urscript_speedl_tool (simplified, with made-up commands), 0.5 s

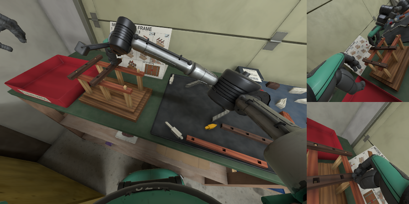R -172 247 425, -17 94 30, -48 -34 81, 0, tips 15 44 123, 24 49 125, 5 49 124, -9 41 62, -21 39 56. L -460 145 364, 30 93 20, -77 36 -53, 36, tips 15 -21 124, 23 -73 126, 6 -73 126, -10 -41 66, -22 -39 59. Base. Camera 447, 1 78 62, 100 -1 0

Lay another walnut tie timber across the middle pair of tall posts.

right: speedl(in_tool([0.002, -0.009, 0.025, 0.00, 0.00, 0.00]), a=5)
right: rq_move(254)
right: set_thumb([0.003, 0.022, -0.013])
right: set_index([-0.005, -0.016, -0.006])
right: set_middle([-0.001, -0.011, -0.005])
right: set_ring([-0.001, 0.001, -0.008])
right: set_little([-0.001, 0.000, -0.003])
left: speedl(in_tool([0.000, 0.000, 0.000, 0.00, 0.00, 0.00]), a=5)
left: rq_move(157)
left: set_thumb([0.000, 0.000, 0.000])
left: set_index([0.000, 0.000, 0.000])
left: set_middle([0.000, 0.000, 0.000])
left: set_ring([0.000, 0.000, 0.000])
left: set_little([0.000, 0.000, 0.000])
set_base([0.000, 0.000, 0.000])
